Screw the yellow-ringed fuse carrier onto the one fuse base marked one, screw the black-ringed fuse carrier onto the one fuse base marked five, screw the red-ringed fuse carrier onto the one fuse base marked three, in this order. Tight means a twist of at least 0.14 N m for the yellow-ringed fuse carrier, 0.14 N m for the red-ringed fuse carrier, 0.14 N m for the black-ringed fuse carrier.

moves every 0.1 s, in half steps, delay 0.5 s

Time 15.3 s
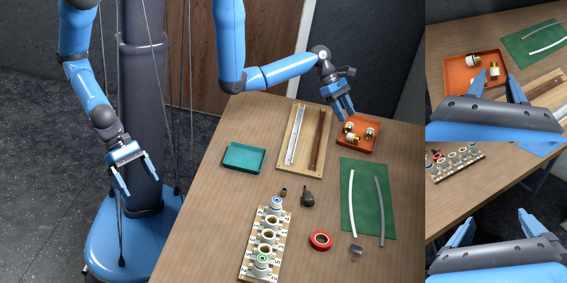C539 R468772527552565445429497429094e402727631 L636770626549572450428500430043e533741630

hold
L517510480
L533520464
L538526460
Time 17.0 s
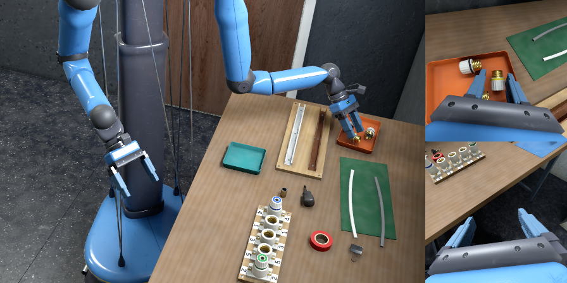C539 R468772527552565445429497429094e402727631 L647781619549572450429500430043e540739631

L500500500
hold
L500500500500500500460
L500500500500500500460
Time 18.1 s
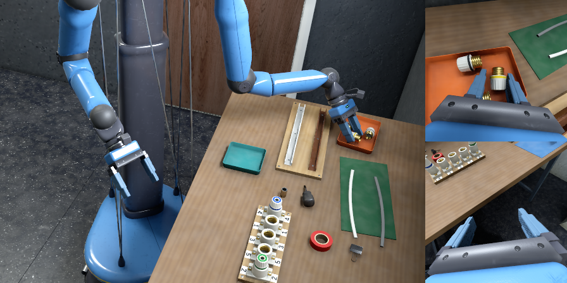C539 R468772527552565445429497429094e402727631 L647786619549572450429500430033e540739631

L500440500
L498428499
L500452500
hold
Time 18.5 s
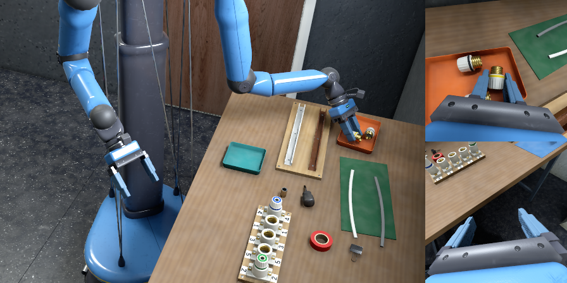C539 R468772527552565445429497429094e402727631 L647784619549572450429500430033e540739630

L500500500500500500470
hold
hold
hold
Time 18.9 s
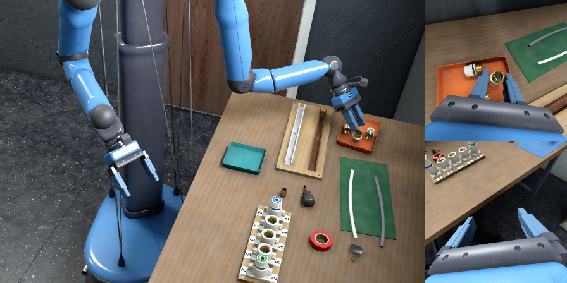C539 R468772527552565445429497429094e402727631 L646772619549572451429500430030e540739631

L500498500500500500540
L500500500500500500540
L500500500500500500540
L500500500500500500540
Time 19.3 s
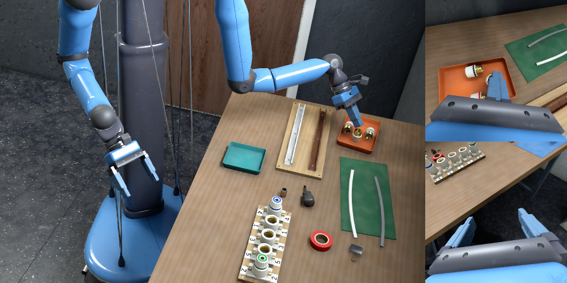C539 R468772527552565445429497429094e402727631 L647772619549572451429500430000e540739631

L500500500500500500527
hold
hold
hold
L500500500498500499500
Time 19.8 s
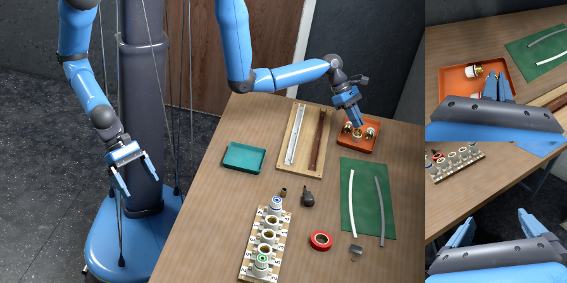C539 R468772527552565445429497429094e402727631 L646772619549572451429500430021e540739631

L503510499494500494500
L504520500489498488500
L507524500485498486500
L507526500487498487500
L503530499491500492500
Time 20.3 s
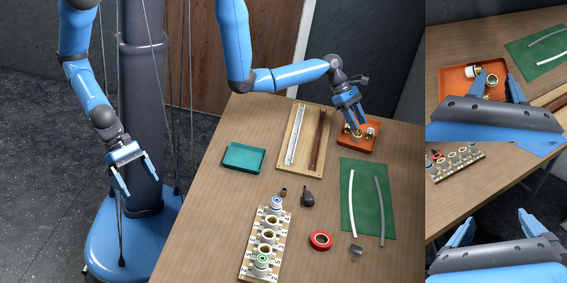C539 R468772527552565445429497429094e402727631 L647772619549572451429500430041e540739631

L500532500
L500528500
L500524500
hold
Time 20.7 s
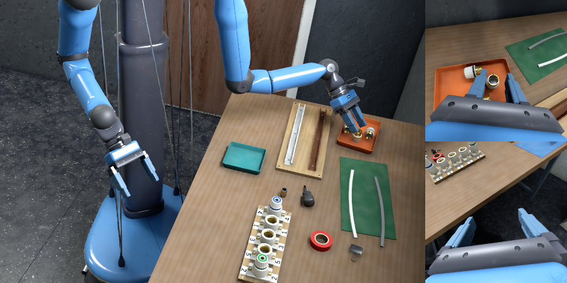C539 R468772527552565445429497429094e402727631 L648777619555563445429500429041e538740631

L500502500
hold
hold
L500500500500498500460
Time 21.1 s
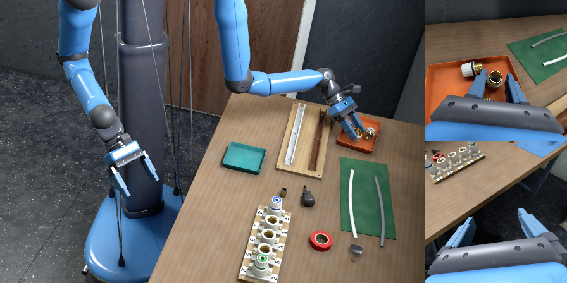C539 R468772527552565445429497429094e402727631 L648783619556560443429500429041e538740631

L500500500500498500460
L498500499500500500460
L500500500500500500465
hold
hold
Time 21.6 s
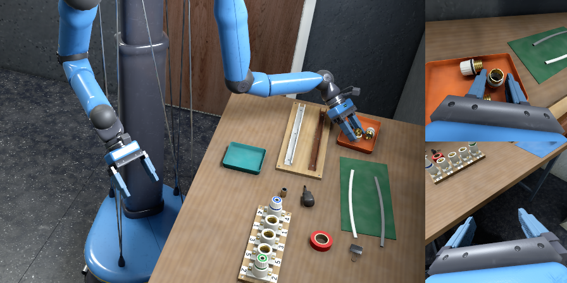C539 R468772527552565445429497429094e402727631 L648784619557560444430500429041e538740631

L500496500505502503500
L500488500512504508500
L498484499524508515500
L497486498535510523500
L499490497545512529500
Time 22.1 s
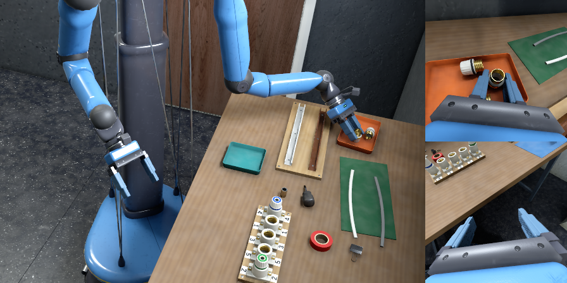C539 R468772527552565445429497429094e402727631 L648784619557560444430500429032e538740631

L499494497551514532500
L498496499552516533500
L497502501552516533500
L496504500552514533500
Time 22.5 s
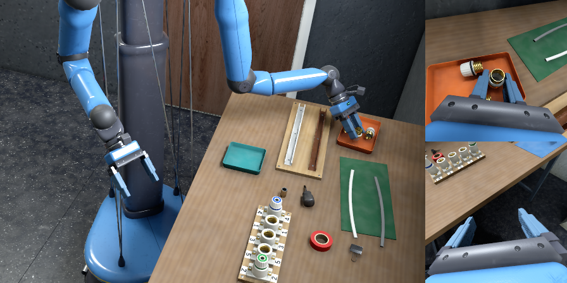C539 R468772527552565445429497429094e402727631 L648782619547575453426504433032e542739630

L497506498552514533500
L497508498552516533500
L497510501552516533500
L497512501552514531500
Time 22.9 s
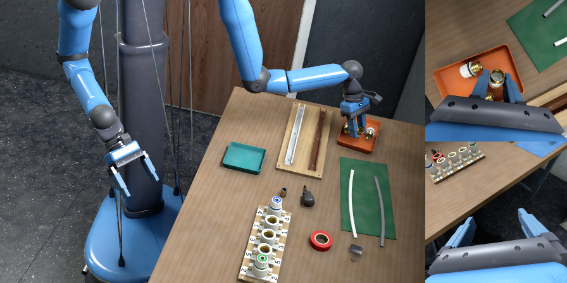C539 R468772527552565445429497429094e402727631 L647781618521596483417508444032e556735627

L497514501547512527500
L498514499535510523500
L498510499522506514500
L497506501508504505500
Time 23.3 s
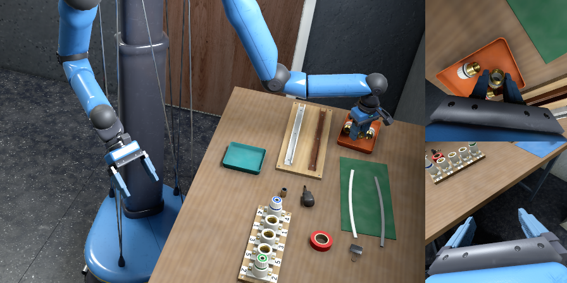C539 R468772527552565445429497429094e402727631 L647783618496598521410506457032e570728619

L497504501502502501500
hold
hold
hold
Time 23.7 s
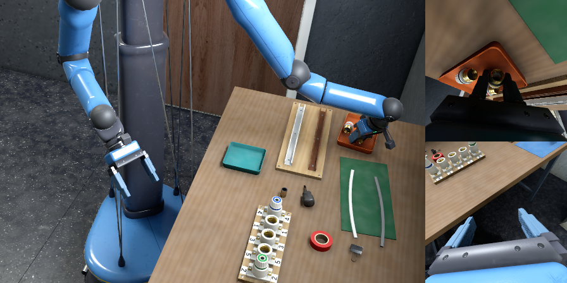C539 R468772527552565445429497429094e402727631 L646786618483586548406501465032e581719611

L499504502499500502510
L499504502499500502509
hold
L499504502498500499500
hold
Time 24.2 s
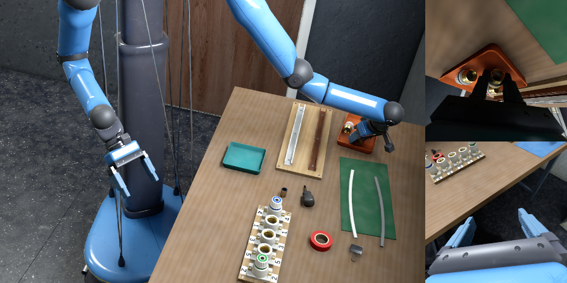C539 R468772527552565445429497429094e402727631 L646786618483585549406501466032e581718610

hold
L500500500489500495500
L500498500470500488500
L500500500454500483500
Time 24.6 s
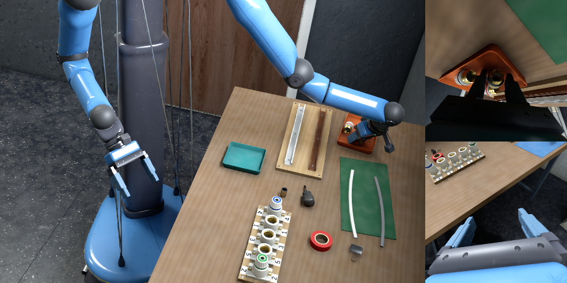C539 R468772527552565445429497429094e402727631 L646787618482585549406500466041e582718611

L498504499445500482500
L498504499444500481500
L501502498448500481500
L503500499454500480500
